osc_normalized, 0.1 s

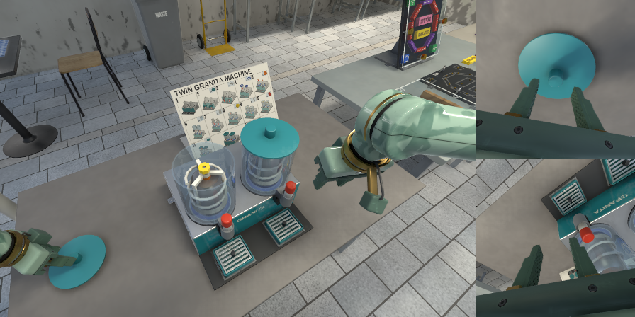R 429 -195 267, 25 4 -97, -16 99 1, 41. L 339 446 72, 22 -11 -97, 45 89 0, 49. Base. Head 0 49. Camera 152 0 657, 66 0 -75, 0 -100 0

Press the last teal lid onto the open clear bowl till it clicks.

[0.000, 0.000, 0.000, 0.000, 0.000, 0.000, 0.25, 0.013, -0.008, -0.061, 0.000, 0.000, 0.000, 0.11, 0.000, 0.000, 0.000, 0.000, 0.000]
